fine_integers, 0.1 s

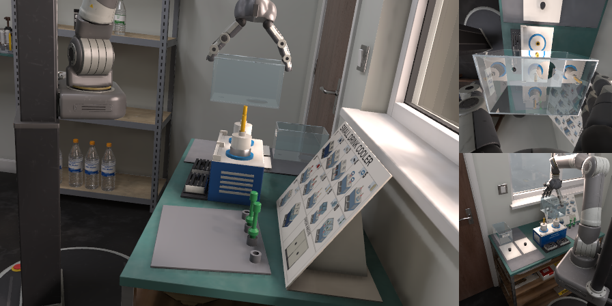R 451 -342 386, 1 0 -100, 91 -42 1, 152, tips 0 -108 166, 30 104 169, 0 105 169, -30 105 169. Base. Camera -69 -1449 507, 39 87 -31, 92 -37 11
45109,-34220,38584,26486,16868,120,15230,0,-10753,16605,3034,10424,16912,0,10487,16874,-3034,10504,16863,0,0,0

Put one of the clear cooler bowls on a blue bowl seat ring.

41543,-36667,37781,26534,16850,13,15230,0,-8229,17779,3034,8875,17603,0,9363,17411,-3034,9044,17549,-1,0,-1
